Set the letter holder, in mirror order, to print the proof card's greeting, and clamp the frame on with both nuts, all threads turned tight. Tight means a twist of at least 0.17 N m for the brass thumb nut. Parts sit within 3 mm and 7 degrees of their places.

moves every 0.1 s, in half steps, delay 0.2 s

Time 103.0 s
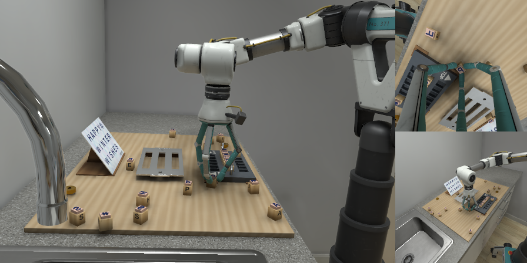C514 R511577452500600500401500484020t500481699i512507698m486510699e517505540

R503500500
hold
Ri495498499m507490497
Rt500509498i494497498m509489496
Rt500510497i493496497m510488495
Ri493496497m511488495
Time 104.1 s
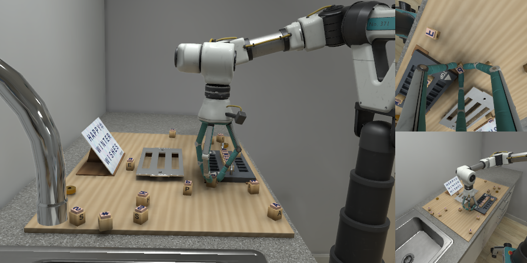C514 R510576452500600500401500484020t500481699i510506697m485509699e517505540

R503450512500526500500t500508498i499499500m507491497
R504454522500546500500i498498499
R505462534500566500500
R507474542500586500500
R507486552500602500500
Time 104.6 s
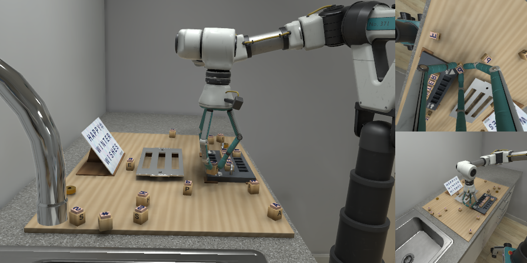C514 R511567455500600500400500507021t500481699i511507698m484509699e516501544

R508494557502612501500
R507496559502616501500m508491496
R507496559500618500500t500510497i496497498m510490496
R508498557500620500500t500511497i495496498m511489496
R507498559500620500500m512488495
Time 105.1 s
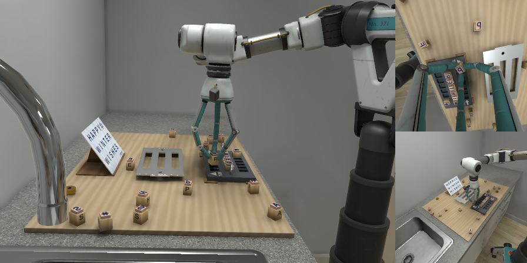C514 R511565466500600500428500569020t500481699i511507698m484509699e517503552

R507498559500620500500i495496498
R507498559502618501500
R508498557501618498500
R508498557501618498500
R506496556500616500500
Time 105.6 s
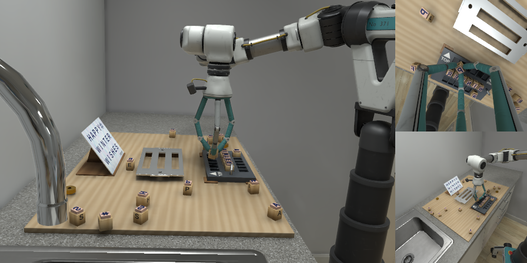C514 R512565478500600500504500600020t500481699i510506697m484509699e521504564

R507498552502608501500
R507502545502594501500
R505504534502574501500
R504506525500552500500t499509497i499498499m510490496
R504504515500530500500t499507498i501499500m508491497
